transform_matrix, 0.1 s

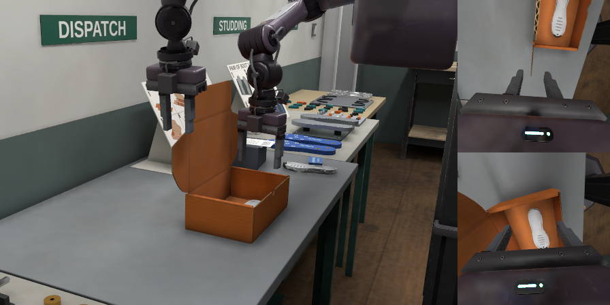R 358 -78 128, 0 0 -100, -99 17 0, 88. L 450 166 247, 0 -11 -99, -100 0 0, 40. Base. Camera -47 1068 477, 38 -89 -27, -92 -40 4
right matrix: -0.168 -0.986 0.003 0.358 -0.986 0.168 0.004 -0.078 -0.004 -0.002 -1.000 0.128; gripper: 0.088
left matrix: -0.004 -1.000 -0.003 0.450 -0.994 0.004 -0.109 0.166 0.109 0.003 -0.994 0.247; gripper: 0.040
base: 0.000 0.000 0.000

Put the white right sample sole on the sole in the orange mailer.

right matrix: -0.287 -0.958 0.002 0.356 -0.958 0.287 0.003 -0.138 -0.003 -0.001 -1.000 0.126; gripper: 0.090
left matrix: -0.004 -1.000 -0.003 0.449 -0.994 0.004 -0.108 0.165 0.108 0.002 -0.994 0.247
